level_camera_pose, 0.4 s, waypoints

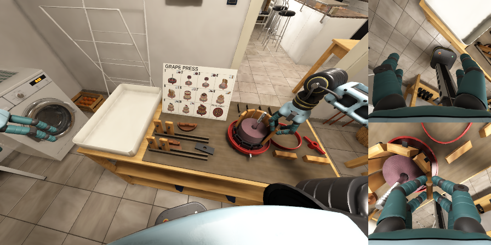R 398 424 303, 0 100 -1, 67 -1 -75, 6, tips 19 -11 130, 19 11 131, -19 12 131, -19 -11 131. L -454 311 168, 0 100 0, 87 0 50, 112, tips 19 66 131, 19 -66 131, -19 -66 131, -19 66 131. Base. Camera 1462, 0 79 62, 100 0 0
R599606326500600499567499425006t500500500i500500500m500500500r500500500 L386578292500600500587500550112t500500500i500500500m500500500r500500500 B500500500

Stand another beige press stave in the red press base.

R599613326500600499567500425000t500510496i500482490m500482491r500518491
